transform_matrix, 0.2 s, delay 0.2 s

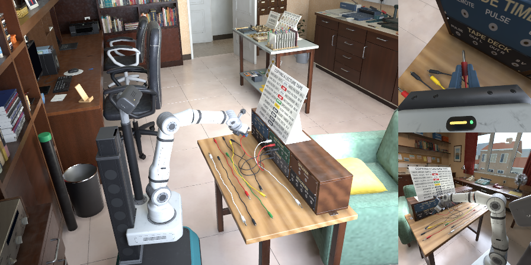R 585 295 839, 44 47 -77, 73 -68 -1, 12. Camera 257 -1567 1862, 3 88 -47, 100 -7 -7
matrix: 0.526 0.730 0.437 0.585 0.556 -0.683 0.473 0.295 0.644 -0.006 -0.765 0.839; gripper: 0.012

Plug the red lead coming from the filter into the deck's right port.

matrix: 0.679 0.478 0.558 0.591 0.365 -0.878 0.309 0.279 0.638 -0.006 -0.770 0.838; gripper: 0.000
